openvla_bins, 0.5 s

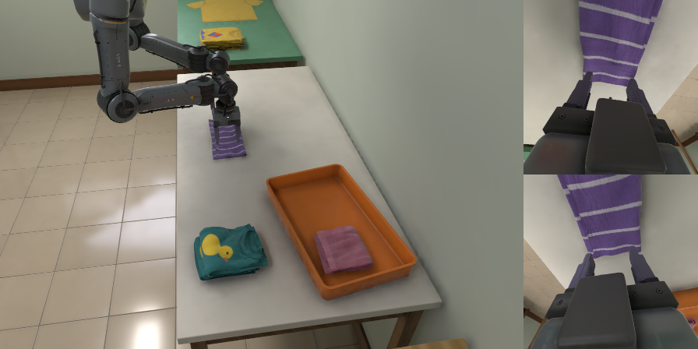R -126 -130 1533, -1 78 63, 99 -9 13, 64. L -159 -257 1690, -1 78 63, -99 9 -13, 64. Base. Camera 933, 0 -78 -63

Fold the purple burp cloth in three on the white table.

132 136 135 128 128 128 82 132 136 136 128 128 128 81 128 128 128
